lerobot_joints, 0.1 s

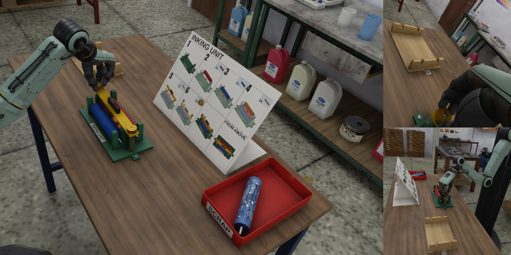R joints 39 10 117 15 -93 -19, 518 -264 112, 0 0 -100, 97 -24 0, 19, tips 14 37 148, 32 75 150, 8 76 149, -14 51 68. Torso joints 704. Camera -377 -648 776, 75 4 -66, 16 -98 12
{"j1.pos": 38.8, "j2.pos": 10.2, "j3.pos": 117.2, "j4.pos": 14.7, "j5.pos": -92.9, "j6.pos": -19.4, "grip.pos": 16, "thumb_x.pos": 14.5, "thumb_y.pos": 37.2, "thumb_z.pos": 148.0, "index_x.pos": 31.9, "index_y.pos": 74.8, "index_z.pos": 149.5, "middle_x.pos": 8.5, "middle_y.pos": 75.6, "middle_z.pos": 149.2, "ring_x.pos": -13.5, "ring_y.pos": 51.0, "ring_z.pos": 67.6, "t1.pos": 704.3}

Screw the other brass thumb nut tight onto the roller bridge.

{"j1.pos": 35.5, "j2.pos": 8.8, "j3.pos": 119.2, "j4.pos": 6.0, "j5.pos": -91.4, "j6.pos": -7.8, "grip.pos": 3, "thumb_x.pos": 26.7, "thumb_y.pos": 66.1, "thumb_z.pos": 138.0, "index_x.pos": 28.8, "index_y.pos": 62.9, "index_z.pos": 145.6, "middle_x.pos": 7.6, "middle_y.pos": 61.9, "middle_z.pos": 143.3, "ring_x.pos": -13.5, "ring_y.pos": 51.7, "ring_z.pos": 67.0, "t1.pos": 704.3}
